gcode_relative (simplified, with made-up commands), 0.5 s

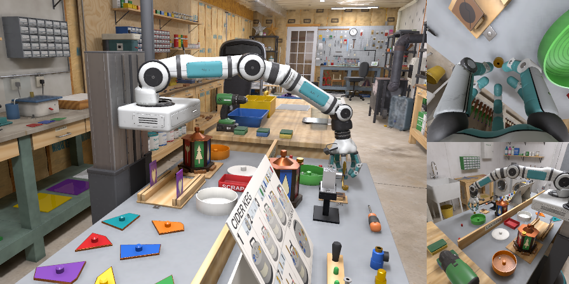R 774 261 68, 17 -3 -99, 9 100 -2, 38, tips 0 -27 147, 26 -9 147, 16 22 146, -16 22 146, -26 -8 146. Base. Camera 661 -1177 554, -29 92 -26, 95 30 1

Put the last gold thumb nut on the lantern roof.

G91 G1 X1.5 Y-6.4 Z-43.3 A1.0 B2.3 C4.0 S34.7
M100 (thumb) 0.0 2.9 0.0
M100 (index) -3.4 1.4 0.0
M100 (middle) -1.9 -2.1 -0.1
M100 (ring) 0.9 -1.8 0.0
M100 (little) 2.4 0.4 0.0
